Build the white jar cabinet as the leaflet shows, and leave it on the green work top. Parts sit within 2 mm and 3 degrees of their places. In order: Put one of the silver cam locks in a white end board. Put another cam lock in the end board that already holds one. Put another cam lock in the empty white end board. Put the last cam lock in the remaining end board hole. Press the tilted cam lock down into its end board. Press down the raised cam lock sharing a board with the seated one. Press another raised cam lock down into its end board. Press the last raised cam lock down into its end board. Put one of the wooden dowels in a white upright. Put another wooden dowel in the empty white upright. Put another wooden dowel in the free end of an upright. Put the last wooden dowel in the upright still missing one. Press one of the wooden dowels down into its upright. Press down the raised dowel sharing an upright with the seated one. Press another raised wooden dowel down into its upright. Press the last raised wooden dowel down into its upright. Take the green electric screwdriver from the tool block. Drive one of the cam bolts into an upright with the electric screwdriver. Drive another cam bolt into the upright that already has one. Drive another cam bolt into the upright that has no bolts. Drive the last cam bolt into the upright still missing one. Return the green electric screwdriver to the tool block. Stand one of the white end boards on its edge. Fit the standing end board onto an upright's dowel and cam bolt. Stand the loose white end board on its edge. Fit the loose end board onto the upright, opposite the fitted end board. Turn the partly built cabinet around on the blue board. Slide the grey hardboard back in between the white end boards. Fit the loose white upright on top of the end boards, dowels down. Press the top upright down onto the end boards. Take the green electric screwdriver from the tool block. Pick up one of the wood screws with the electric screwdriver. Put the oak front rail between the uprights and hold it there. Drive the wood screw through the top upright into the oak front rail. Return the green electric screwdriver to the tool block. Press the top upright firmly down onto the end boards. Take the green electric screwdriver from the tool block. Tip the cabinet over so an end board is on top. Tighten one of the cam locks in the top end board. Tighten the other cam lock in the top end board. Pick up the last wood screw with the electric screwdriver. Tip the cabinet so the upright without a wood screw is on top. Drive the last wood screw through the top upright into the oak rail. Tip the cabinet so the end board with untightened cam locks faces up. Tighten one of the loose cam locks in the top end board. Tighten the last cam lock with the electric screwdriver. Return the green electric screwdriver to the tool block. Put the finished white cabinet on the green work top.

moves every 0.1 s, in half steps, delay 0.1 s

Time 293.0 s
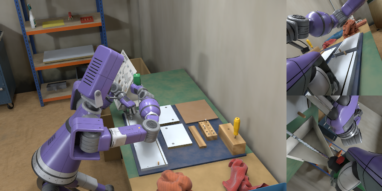C529 R482740715530507595405503530000t515544620i521556620m503547620r488553619e496740589 L465778678518594470433534566000t521456580i517453624m506456574r490460566e385781693

hold
Li498488503
hold
Li498488503
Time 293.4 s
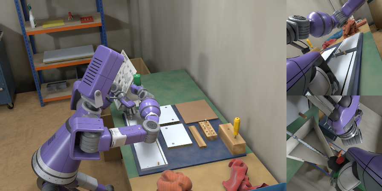C529 R482740715530507595405503530000t515544620i520556620m505548621r488553619e496741589 L465778678518594470433534566000t521456580i517451625m506456574r490460566e385781693

hold
R502502501 Li498491502
R500504503
R502506501
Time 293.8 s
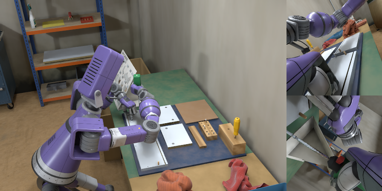C529 R482741715530507595405503530000t515544620i520556620m505548621r488553619e496741589 L465778678518594470433534566000t521456580i517450625m506456574r490460566e385781693

Li499492502
R503506500
hold
Li499493502
